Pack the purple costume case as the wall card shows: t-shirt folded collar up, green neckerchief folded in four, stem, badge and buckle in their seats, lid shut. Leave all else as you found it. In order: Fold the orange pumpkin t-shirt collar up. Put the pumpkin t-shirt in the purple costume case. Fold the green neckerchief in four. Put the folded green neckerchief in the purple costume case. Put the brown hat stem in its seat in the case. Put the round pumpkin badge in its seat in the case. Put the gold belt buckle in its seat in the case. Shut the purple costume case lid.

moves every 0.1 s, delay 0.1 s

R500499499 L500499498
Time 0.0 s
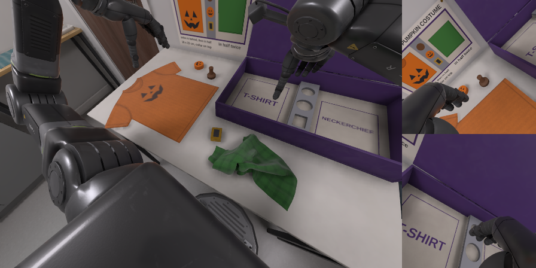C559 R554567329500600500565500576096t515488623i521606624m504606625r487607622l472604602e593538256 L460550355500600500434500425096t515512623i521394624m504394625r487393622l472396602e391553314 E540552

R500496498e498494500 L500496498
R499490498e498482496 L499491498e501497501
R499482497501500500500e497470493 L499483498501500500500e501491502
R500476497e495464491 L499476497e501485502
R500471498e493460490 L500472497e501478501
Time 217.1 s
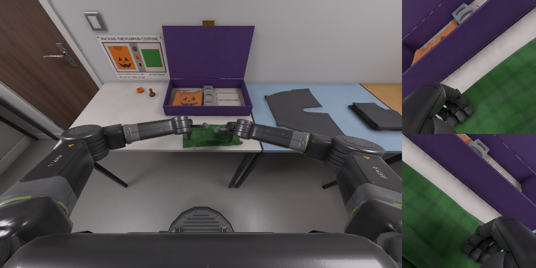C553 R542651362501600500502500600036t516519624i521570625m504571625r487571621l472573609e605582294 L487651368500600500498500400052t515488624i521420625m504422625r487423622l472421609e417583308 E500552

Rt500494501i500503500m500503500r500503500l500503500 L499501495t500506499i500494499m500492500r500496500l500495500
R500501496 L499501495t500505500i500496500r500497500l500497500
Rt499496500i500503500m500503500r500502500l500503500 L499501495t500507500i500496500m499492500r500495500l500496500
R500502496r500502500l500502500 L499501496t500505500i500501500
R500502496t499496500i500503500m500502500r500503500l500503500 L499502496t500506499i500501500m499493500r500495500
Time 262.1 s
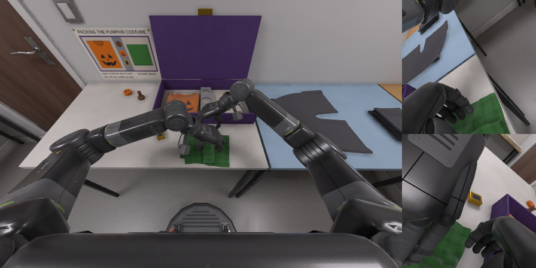C554 R513619349500600500401500514054t515512624i521581625m504581625r488582621l472584609e593590297 L510619319500600500401500488054t515488624i521419625m504419625r487418622l472416609e411585302 E500552

R513494496500517500500t500498500i500502500m500501500r500502500l500501500e518498491 L487493507500483500500t500502500m500499500r500498500l500499500
R515494495500516500500 L485494509500483500500t500501500
R517495495500516500500m500502500l500501500 L483495509500484500500t500501500i500499500m500499500l500499500
R518496495500516500500 L482496510500484500500t500501500m500499500
R518497495500517500500t500499500i500501500r500501500l500501500 L482496510500484500500t500502500i500498500m500498500r500499500l500499500
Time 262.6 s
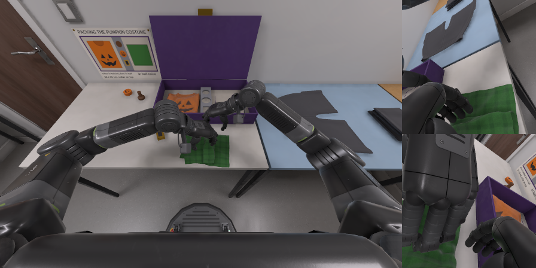C554 R520616347500600500409500542057t515511624i521583625m504583625r487583621l472586609e601590291 L503616323500600500408500461056t515489624i521417625m504417625r487417622l472415609e405585299 E500552

R517497494500517500500 L483497510500483500500
R516497494500516500500t500499500i500502500m500501500r500501500l500501500 L484498509500483501500r500498500l500499500
R515498494500516500500 L486498508501483501500r500499500
R513499494500517500500t500499500r500501500 L487499507501484500500t500501500i500499500m500499500r500499500l500499500
R511499494500517500500 L488499506500484500500
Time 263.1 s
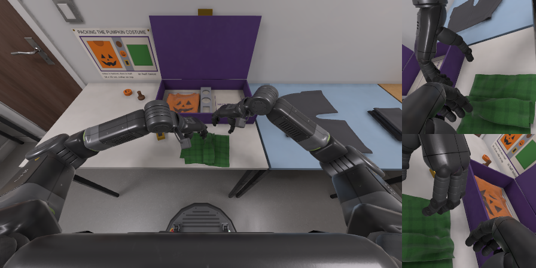C554 R528616344499600500424500565060t515510624i521585625m504584625r487584621l472587609e608590285 L496615329500600500423500437060t515491625i521416625m504416625r487415622l472413609e402586296 E500552

R511499493500517499500t500499500m500501500r500501500l500501500 L488499506500483500500r500499500
R511499493500516499500 L488499506500483500500
R511499492500516500500t500499500i500501500m500501500r500501500 L489499506500484500500t500501500i500499500m500499500l501499500
R510499491500516500500 L489499505500484500500
R510499491500517500500t500498500m500501500r500501500l501501500 L489499505500484500500t500501500i500499500m500499500r500499500
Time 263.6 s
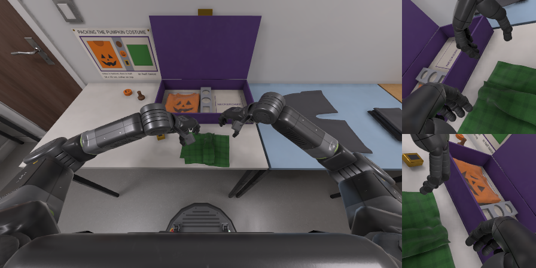C554 R534616341499600500446500584062t515509624i521585625m504585625r487586621l472588609e611592280 L490615332500600500443500418062t515492625i521415625m504415625r487414622l472411609e401587295 E500552

R510499491500516500500t500499500 L489499505500484500500
R510499491500516500500t500499500i500501500r500501500 L489499506500484501500t500501500i500499500m500499500
R509499491500515499500 L490499505500484501500l500499500
R508499492499514499500 L491500504500485500500
R506499493499512499500 L493500503500488500500
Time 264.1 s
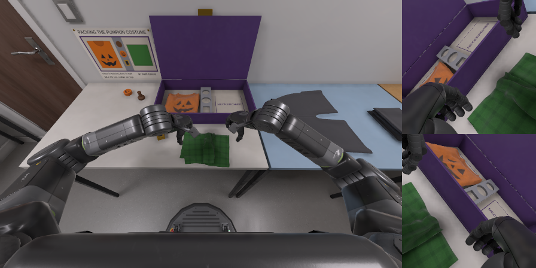C554 R539616337500600500471500596064t515507624i521586625m504586625r487587621l473589609e612593278 L485615335500600500468500405064t515493625i521414625m504414625r487413622l473411609e402589295 E500552

R504499494500509500500 L494499502501492500500e502498502
L497499501501496501500
L498499500500498500500
L500499500
L500499500500500500500
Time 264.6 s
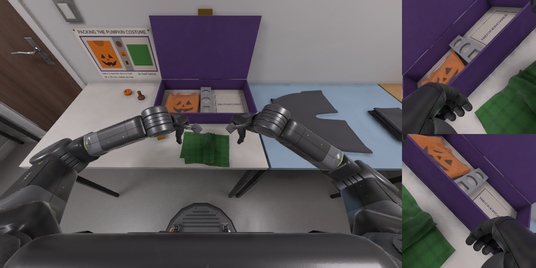C554 R540615335499600500481500598064t515507624i521586625m504586625r487587621l473589609e611594277 L483615336500600500478500402064t515493625i521414625m504413625r487413622l473411609e403588295 E500552

hold
hold
R495503498500499500500 L503502499500502500500
R490507496500497500500i500499500l500499500 L506506500500504500500l500501500
R484512495500495499500 L510512501500506500500i500501500m500501500l499498499
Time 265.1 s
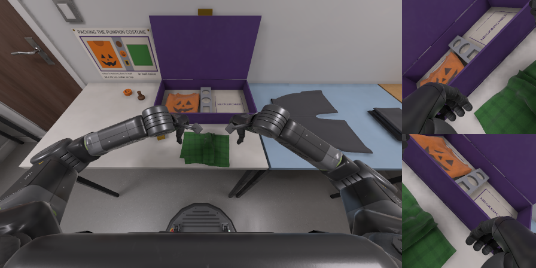C554 R538617335500600500479500598064t515507624i521586625m504586625r487587621l473589609e611595278 L484617336500600500475500403064t515493625i521414625m504413625r487413622l473412610e403589295 E500552

R482514495500493499500t500501500m500499500r500499500l499501500 L511515502500507500500t500499500r500501500l499500500
R481518495500492500500l500499500 L512519501500508500500t501495500i500502500
R484521495500491500500i500499500m500500501r500498500l500498500 L510521501500509500500t500499500m500502500r500502500l500498499
R488524496500492500500t500501500m500499500l500500499 L507524501500508500500t500497500i500502500l500499499
R494524497500493500500m500499500l500500499 L504524501500507500500t500501500i500501500m500501500
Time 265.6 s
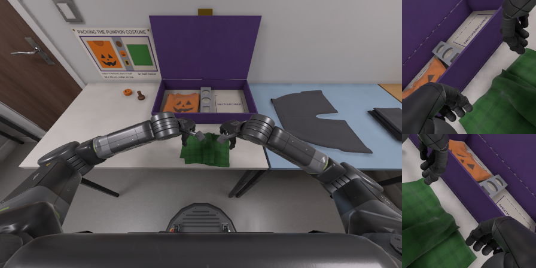C554 R531626333501600499466501594062t515508624i521585625m504585625r487585621l473587609e607599277 L489626337499600500463500407059t515490625i521416625m504416625r487415622l473415610e405592294 E500552

R497524498 L501524499l500502500
R499523499l500499501e503503492 L500522499
R500519499e502503493 L499519499l499495498
R500514500501500500500 L500514499l498493498
R500508499 L500509499
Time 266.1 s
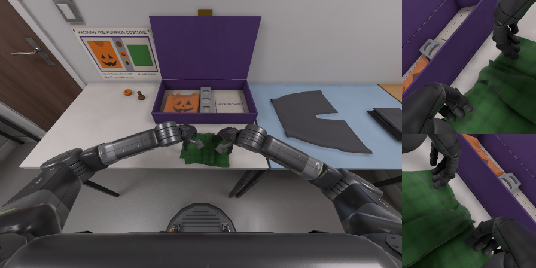C554 R530637333500600500463501593061t515509624i521585625m504584625r487585621l472587610e608602273 L490637337499600500460499408060t515491625i521416625m504416625r487415622l474418611e405596291 E500552

hold
hold
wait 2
R500500500 L499500500
R500501500 L499501500
R500502499 L499502499
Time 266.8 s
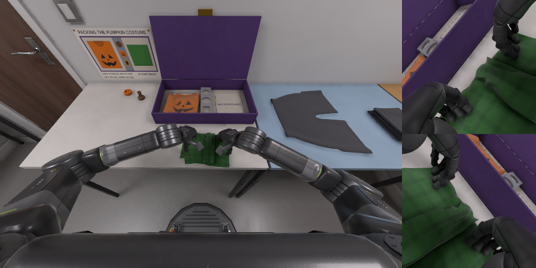C554 R530638333500600500463500593061t515509624i521585625m504584625r487585621l472586610e608602273 L490638337499600500460500408060t515491625i521416625m504416625r487415622l473417611e405597290 E500552

R499502499 L500502499
hold
R500501499 L500501500
R500502499t500501500 L500502500
R501501500 L499502499
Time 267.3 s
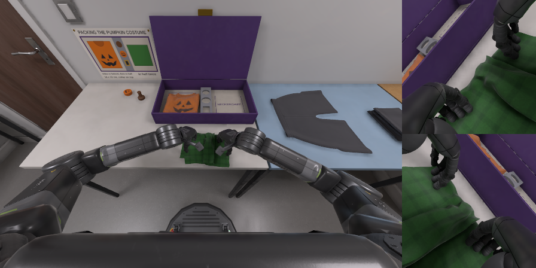C554 R530639333500600500463500593061t515509624i521585625m504584625r487585621l472586610e608602273 L490639338499600500460500408060t515491625i521416625m504416625r487415622l473417611e405597290 E500552

R503501500500499500500 L498502499i500499500
R505501501t501501501m501500501 L497502499
R508501501500498500500 L495502499500499500500
R509501501499498500500 L493502499
R511502501500498500500 L492502499500499500500
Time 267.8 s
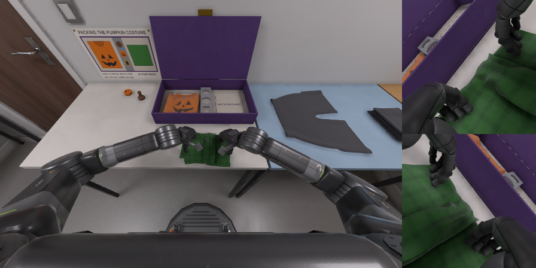C554 R532639334500600500461500592060t516510625i521585625m505585626r487585621l472586610e610601272 L488639338500600501460500408060t516491625i521416625m504416625r487415622l473417611e404597290 E500552

R512502502500498500500t498500500m499500500 L492502499500499500500
R512501502500498500500 L492502499500498500500
R512501502500498500500 L492502499t499500500m500500501
R512501502500497500500t498500499 L492502499500498500500
R512501502 L492502499
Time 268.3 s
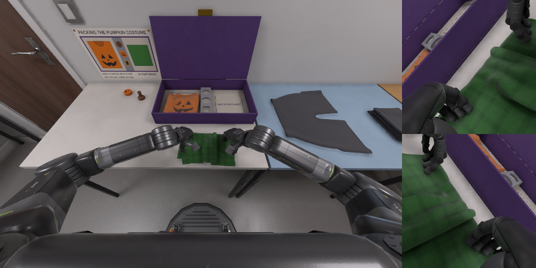C554 R537639334500600500457500590060t516510625i521585625m504585625r487585621l472586610e614598270 L485639337500600501463501407060t516490625i521416625m504415626r487415622l473417611e401597288 E500552

R512501502500498500500t498499499 L492502498t498501499
R511500501500498500500 L492502498499499500500
R511501501500497500500t499499500 L492502498499498500500
R511501502 L492502499
R510501502499498500500t501500500m500499500 L493502499499498500500t501500501
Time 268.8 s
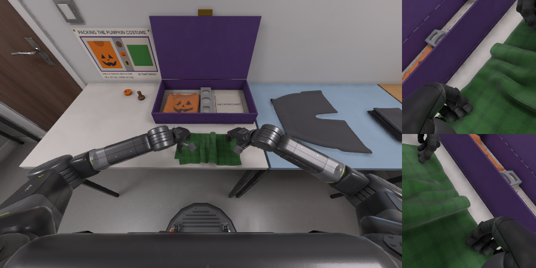C554 R543639335499600500454499589061t514509624i521585625m504585625r487585621l472586610e618594267 L482639337500600501464501407061t514491624i521416625m504415626r487415622l473417611e399596286 E500552

R509501502 L493502499
R507501501500498500500t501500500 L494502499
R505501501t500500501 L496502499500499500500
Lm500500499
hold
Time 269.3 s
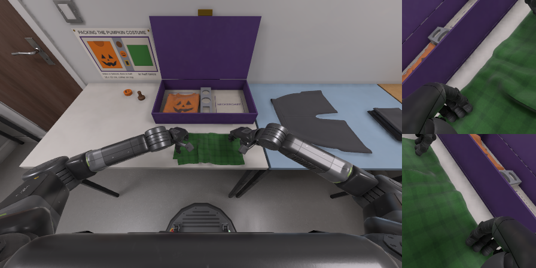C554 R546639336499600500452499588060t516510625i521585625m504584625r487585621l472586610e620592266 L480639337501600501466501406060t515491625i521416625m504415626r487415622l473417611e397596285 E500552

Rm500501500
Lt499500500
L500499500m500500501r500502500l499495498
Rt498499500 L499495500t500495500i500503500m500501501r500505500l499501498
L499490500t500488499i500506500m500503500r500505500l500503498
L499486500500502500500t501479497i500511499m500506499r500504500
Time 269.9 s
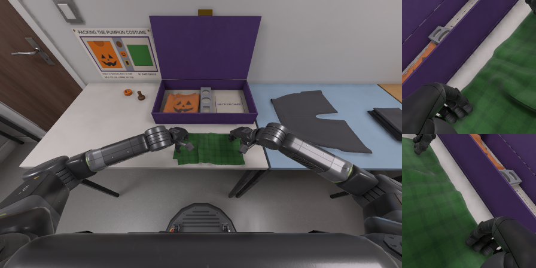C554 R546639336499600500452500588060t516509625i521585625m504584625r487585621l472586610e620592266 L480637337500600501466501406053t515485624i521419625m504417625r487420622l473419610e397595285 E500552

L500485499501505499500t500503500i501500500m500502500r500498500l500497500
R501501499t498499499 L501488497502509498500i500496500
Rt497499499 L501491496503512497500t499510501i500497500m500501500r500499500l499500500
L503494493503515497500t500504500i500499500m500499500r501500500l500500499
R500500500 L504494491503516497500t500501500m500499500
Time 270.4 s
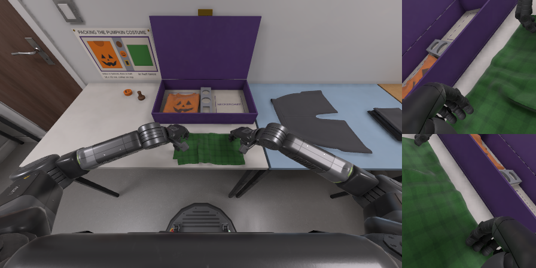C554 R546639335499600500452500588061t514509624i521585625m504585625r487585621l472586610e620592266 L481632335504600503452505412052t515487624i521420625m504420625r487419622l472417609e393592284 E500552

Rt499500500 L505495488503516497500m500499500l500499500
R500501500 L505495487503515496500m500501500r499500500
Rt500501501 L506496486503515496500m500501500
L506497485503516496500t500499500i500501500m499500500r500501500l500501500
Rt501501501 L506497484503516497500m500501500
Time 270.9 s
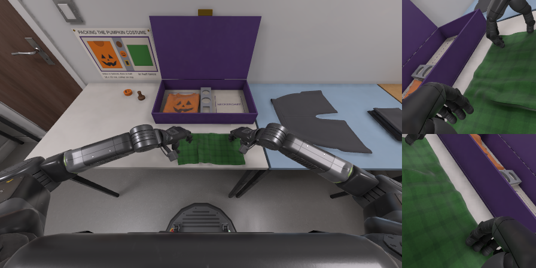C554 R546639336499600500452500588061t514509625i521585625m504585625r487585621l472586610e620592266 L484630329511599507431512429053t515487624i521419625m504419625r487419622l472417609e388588281 E500552

Rt501501500 L506497485503516497500m500501500r500501500
L506498486503515496500
R500501500500500500500t501502500i500497500m500499500r500495500l500496500 L506499486503515496500t500499500
Rt501508500i500494500m500497500r500494500l500494500 L505499487503515496500
Rt501510499i500493500m500496500r500494500 L504498488503516497500l500501500
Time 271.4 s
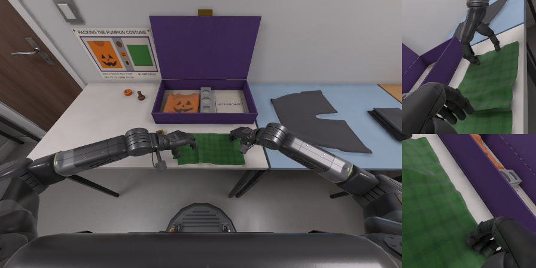C554 R546639336500600500452500588058t514510625i521582625m504584625r487581621l473582610e620592266 L487630322519598508416520450051t515486624i521420625m504420625r487420622l472417609e384585279 E500552

Rt501507499i500496500l500497499 L502499490503516497500e494485503
Rt501504500i500497500m500496500r500495500l500496499 L501501492503515497500
Ri500498500m500496500r500495500l500495500 L500507495502510498500
L500513497
Rt500501500i500499500m500498500r500497500l500497500 L500517498
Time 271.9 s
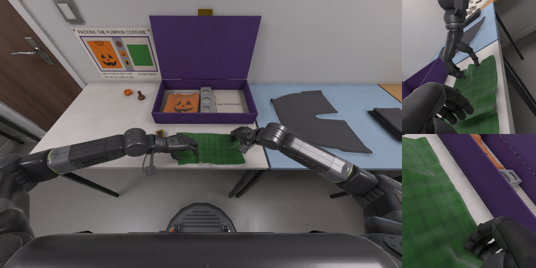C554 R546639336500600500452500588046t515516624i521576625m504578625r487574621l472575609e620592266 L487632318524597508408525469051t515486624i521420625m504420625r487420622l472418609e382581279 E500552

Ri500499500m500498500l500498500 L500516498
Rr500498500 L500510499
Rl500499500
Ri500499500m500499500r500499500l500499500
hold
Rr500499500l500499500
hold
Rm500499500
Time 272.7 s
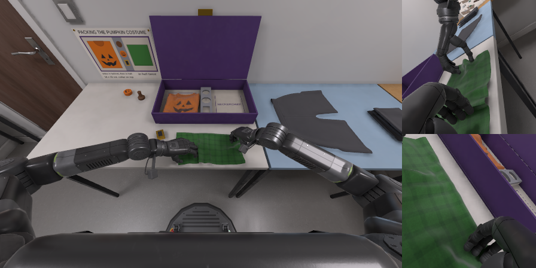C554 R546639336500600500452500588044t515517624i521575625m504576625r487570621l472572609e620592266 L487636318524597508408525469051t515486624i521420625m504420625r487420622l472418609e383583279 E500552

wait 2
L501500501
hold
L501501500
L500501500
L500501500
L500501500
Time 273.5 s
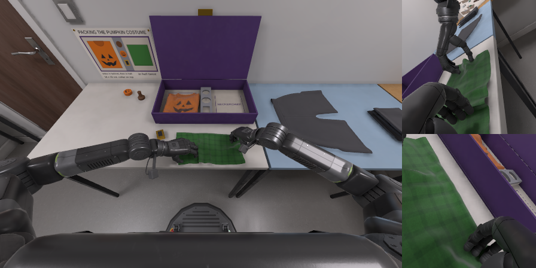C554 R546639336500600500452500588043t515517624i521575625m504576625r487570621l472572609e620592266 L488637318524597508408525469050t515485624i521420625m504420625r487420622l472418609e383583279 E500552

L500502500
hold
L499501500
L498501501
R500501500 L496501502
L494501503
L493501504
L492502504t499502500
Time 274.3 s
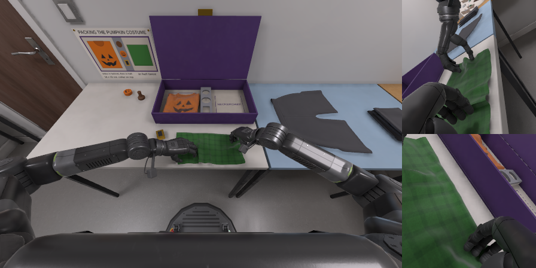C554 R546639336500600500452500588043t515517624i521575625m504576625r487570621l472572609e620592266 L486637319524597508408525469049t516484624i521420625m504420625r487420622l472418609e382582278 E500552

L492502504
L491502504t499503500
L491502505t498504501
L492502505t498505501
L493503504t498506501
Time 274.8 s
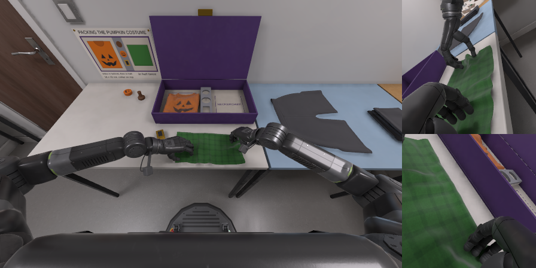C554 R546639336500600500452500588043t515517624i521575625m504576625r487570621l472572609e620592266 L482637321524597508408525469048t516483624i521420625m504420625r487420622l472418609e381580278 E500552

L494503503
L495503502t498507500
hold
Lt498508500
hold
Lt498508500
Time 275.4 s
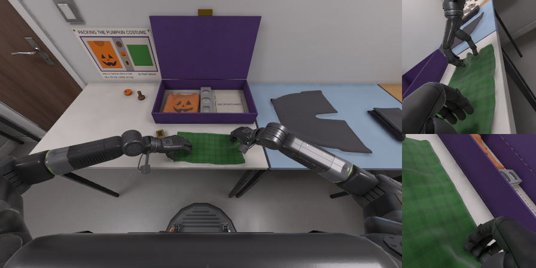C554 R546639336500600500452500588043t515517624i521575625m504576625r487570621l472572609e620592266 L481637322524597508408525469050t515485624i521420625m504420625r487420622l472418609e380579277 E500552

Lt498509500m500499500r500499500l500499500
R500500500t500498500i500503500m500502500r500504501l500504501 L498501500t498509500
R500496500r500506501l500506500 L498497500t499510500i500498500m500498500r500498500l500498500
R499485501t500492500i500509500m500508500r500513500l500512500 L500488500t499509500r500499500
R498474502t500498500i500503500m500503500r500507500l500506499 L502479500t500507500i500498500m500498500r500498500l500498500
R496474502500497500500t500494500i500506500m500506500r500508500l500508499 L505478500500501500500t501498500r500499500
R495482503500493500500t500495500i500505500m500505500r500506500l501503500 L507485499500502501500t502498500i500501500m500501500r500501500l500501500
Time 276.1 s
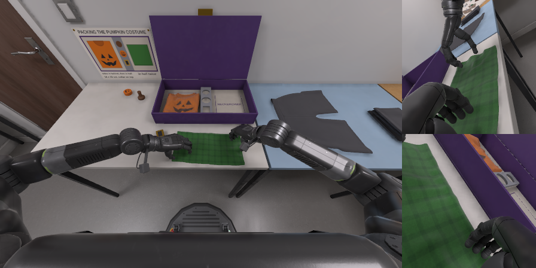C554 R545632336500600500452500588054t515512624i521581625m504581625r487581622l472583609e621590268 L481632322524597508408525469063t513496624i521418625m504418625r487417622l472415609e380577277 E500552

R492491505500489500500 L510492500500504502500t502489500i499504500m500502500r500503500l501504500
R490496507500486500500l501501500 L512496501500505503500t501496500i500499500m500499500r500499500l501499500
R486499508500485500500l500502500 L514499501499505504500l500497500
R482499508500484500500r500499500 L517500501499505504500t500502500
R479499509500484500500 L519500501499505504500
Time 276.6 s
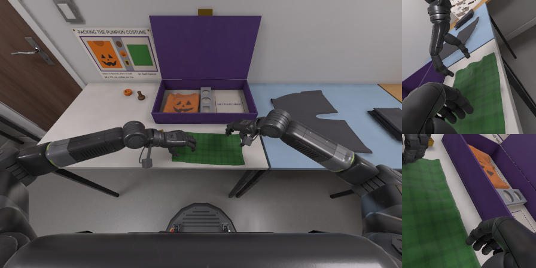C554 R540629339500600500435500576064t515507624i521586625m504586625r487587622l473588609e617589274 L487629322520598506405520475056t515489624i521418625m504417625r487417622l472414609e385578284 E500552

R478499510500484500500t500501500i500499500 L520499500500505504500i500499500m500499500r500499500
R477500511500484500500 L521499501500505504500
R476499511500484500500 L521499501500506504500t500501500i500499500l500499500
R475500511500484500500 L522499501500506504500
R475499511501484500500m500499500 L522499501500505504500i500499500m500499500r500499500
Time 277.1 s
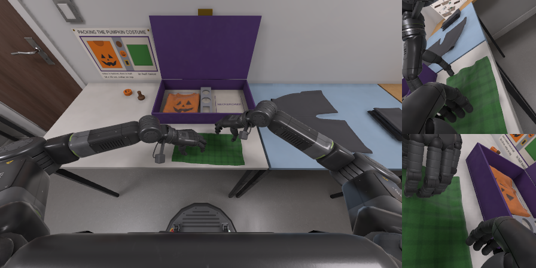C554 R529629344500600499416501555063t515508624i521586625m504586625r487586622l473588609e608590285 L496629322513599503402514484059t515490624i521417625m504416625r487416622l472413609e394580294 E500552

R476499511501484501500 L521500500499505503500
R476499510500484501500 L520500500499505503500t500501500
R478500508500484500500 L519500500500505504500e521496517
R480499508501484500500 L517499500500505504500i500499500r500499500l500499500
R483499507501484500500 L515499501500505504500
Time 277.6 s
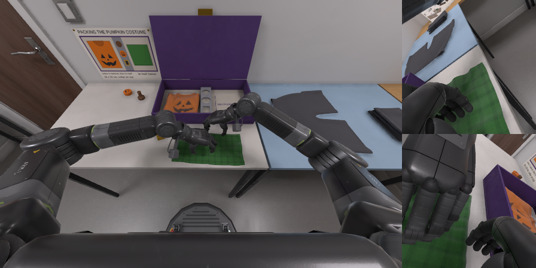C554 R518630350500600500405500530063t515508624i521586625m504585625r487586622l473588609e597590294 L506630323507600502401507492060t515491625i521416625m504415625r487415622l472413609e405579302 E500552

R485500505500485500500 L512500500499506504500t500501500m500499500
R489500503500484500500 L509501500499506504500
R493501502500485500500 L506502499500505503500
R497507501500490500500 L504508499500503502500
R498515500500495500500 L502515499
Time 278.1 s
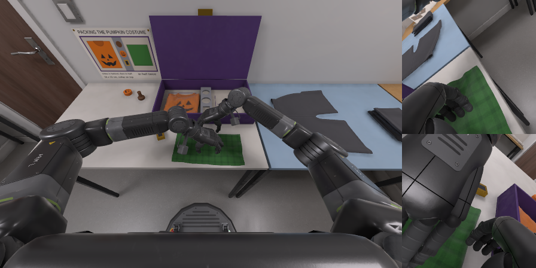C554 R512631352500600500400500504063t515508624i521586625m504585625r487586622l473588609e589590299 L511631323501600500400501501062t515492625i521415625m504415625r487414622l472412609e412579305 E500552

R500519499 L500519499
R500518499 L499518499
R500511499 L499511499
R500504499 L500504499
hold
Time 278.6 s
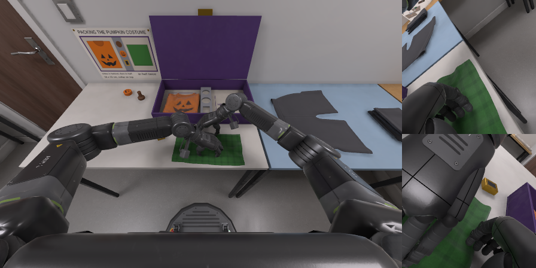C554 R512638352500600500400500502063t515508624i521586625m504585625r487586622l473588609e588592298 L511638323500600500400500502062t515492625i521415625m504415625r487414622l472412609e413582304 E500552

hold
hold
R500500498 L500500499
R500501497 L500502498
R500502496 L500503498
R500503497 L500503498
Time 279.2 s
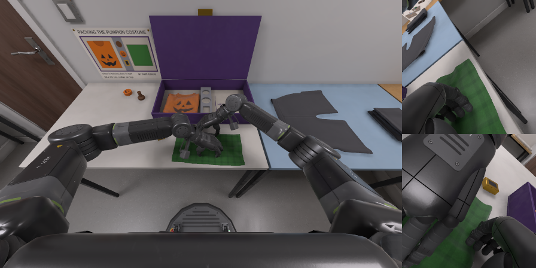C554 R512639352500600500400500502063t515508624i521586625m504585625r487586622l473588609e588593297 L511639323501600500400501502062t515492624i521415625m504415625r487414622l472412609e413583304 E500552

R500503498 L500504498
R500504499
Rm500500501 L499504499t501499500
hold
Rt501505500i500497500r500495500l500496500 L499503499t501496500i500502500m500501500r500504500l500504500
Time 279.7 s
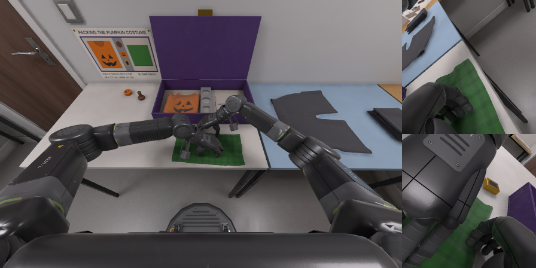C554 R512639352500600500400500502063t515507624i521585625m504585625r487586622l473588609e588593298 L511639323500600501400500502063t514493624i521415625m504415625r487414622l472412609e413583305 E500552

Rt501512500i500494500m500498500r500493500l500493500 Lt501487500i499507500m500503500r500506500l500507500
R500503499t501519499i500490500m500496500 Lt502478498i499512500m500506500
Rt501518499i500491500m500495500r500496500l500496500 Lt502477497i500512499m500507499r500504500l500504500
Rt501516497i500491499m500493499r500495500l500495500 Lt502482496i500511498m500508499r500506500l500505500
Rt501507499m500493500r500493500l500493500 Lt500494499i500509499m500507500r500509500l500508500
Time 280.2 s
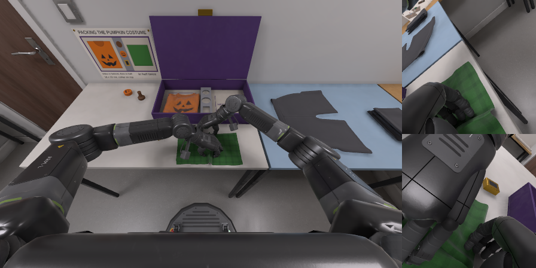C554 R512639352500600500400500502036t516527623i521575625m504579625r487578622l473579610e588593298 L511639323501600500400501502029t516469622i521427624m504423624r487422622l472421609e413583304 E500552

Rt500502500m500496500r500495500l500496500 Lt500500501i500505500r500506500
Rt499494502i500501501m500500501r500501500l500501500 Lt499508502i500498501m500499501r501500500l501500500
Rt499488502i500505501m500503501r500505500l500505500 Lt499514502i500492501m500495501r500494500l500494500
Rt499486502i500506501r500506500l500505500 Lt499515502i500491501m500494501r500493500l500493500
Rt500487501i500506501m500504501 Lt499513502i501490501m500495501l500495500
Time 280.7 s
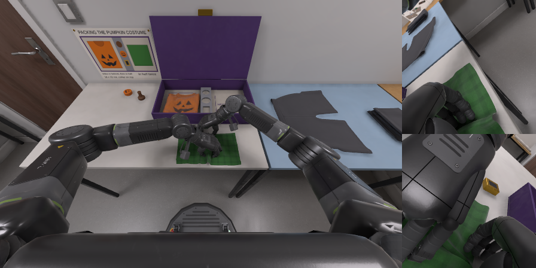C554 R512639352500600500400500502039t515522624i521576625m504577625r487578622l473580610e588593298 L511639323501600500400501502038t515478623i521426625m504423625r487423622l472421609e413583305 E500552

Rt500489500i501505500 Lt500511501i501493500m500496500
Rt500491500 Lt500510500i500495500
Rt500494500m500502500
Rt500504500i500498500m500499500r500494500l500496500 Lt501499500i500500501r500504500l500504500
Rt501516499i499492500m500496500l500494500 L498504499t501487499i500506500m500502500
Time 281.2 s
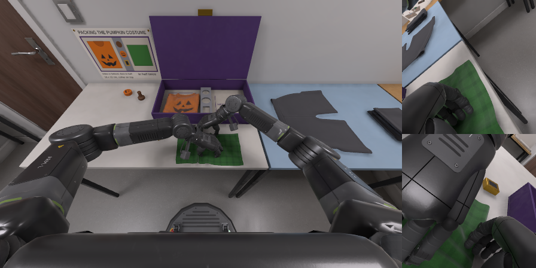C554 R512639352500600500400500502051t515512624i521579625m504578625r487578622l473580610e588593298 L511639323501600500400501502052t514486624i521419625m504420625r487422622l472420609e413583305 E500552

Rt502528495i499486498m500493499 Lt502474496i500512499m500506499
Rt503532492i499484497m500492498r500498500 Lt503465490i499519497m500510498
R501503499t502521494i500487498m500492499r500495500l500495500 Lt504468488i499520496m501511498r500503500l500503500
Rt500504500i500494500r500493500l500494500 Lt502486495i500513497m500509499r500506500l500506500
R501502499t499494504i500498501m500497501r500492500l500493500 Lt499503503i500504500m500505500r500508500l500508500
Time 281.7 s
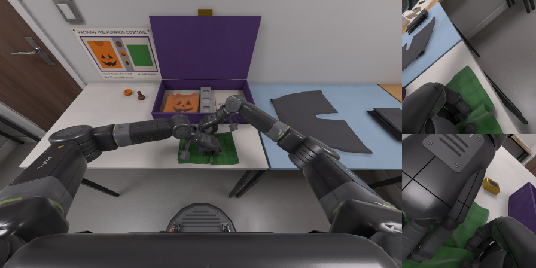C554 R512639352500600500400500502006t517544618i520563623m504567624r487569622l472571610e588593298 L511640323501600500400501502000t518450615i521437623m504433623r487428622l472426609e413583304 E500552

R501503499t498492504m500498501r500493500l500494500 Lt499509506i500501501m500502501r500507500l500507500
Rt499493503i500500501m500498501l500495500 L499503499t499511506i500500501r500506500l500506500
R502504499t499495502r500496500l500496500 Lt499509504m500500501r500504500l500504500
Rt499495501i500502501r500499500l500499500 Lt499506502i500498501m500499501r500502500l500502500
R502504499t499492502i501505501m500503501r500504500l500504500 Lt499509502i500495501m500497501r500497500l500497500
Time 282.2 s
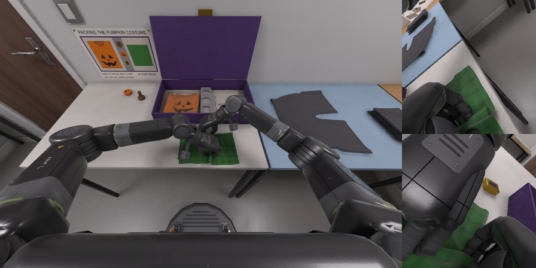C554 R512639352499600500400499502013t516536623i520562624m504565624r487561622l472563610e588593298 L511639323501600500400501502011t516462622i521437624m504435624r487436622l472435609e413583305 E500552

Rt499487502i501509501m500506501r500510500l500509500 Lt499514502i500492501m500494501r500492500l500492500
Rt500487502i500509501m500507501r500510500l500509500 Lt499515502i501491502m500493501r500492500l500492500
Rt500487502i500509501m500507501l500506499 Lt500515502i501492502m500494501
R501504499t500488501 Lt500513501i501493501m500496501
Rt500489500i500505500m500504500 Lt500511501
